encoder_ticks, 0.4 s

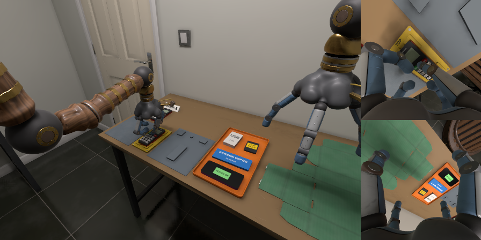R joints 54 76 -109 105 71 -76 -35, 623 -267 1045, 0 0 -100, 0 100 0, 195, tips 0 -110 179, 109 0 179, 0 109 179, -109 0 179. L joints 4 4 6 92 0 -96 83, 566 322 839, 0 0 -100, 6 -100 0, 13, tips 0 -2 178, 34 0 132, 0 -34 132, -34 0 132. Torso joints 584. Base. Camera 105 -255 1358, 64 55 -53, 63 -78 -5
2667,2918,806,3244,2859,1187,1655,195,0,-110,179,109,0,179,0,109,179,-109,0,179,2094,2098,2119,3092,2045,954,2992,13,0,-2,178,34,0,132,0,-34,132,-34,0,132,584,0,0,2048

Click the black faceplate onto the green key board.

2670,2918,805,3247,2859,1187,1655,195,0,-110,179,109,0,179,0,109,179,-109,0,179,2094,2095,2119,3103,2043,948,2991,23,0,8,183,34,0,133,0,-35,132,-34,0,132,584,0,0,2048
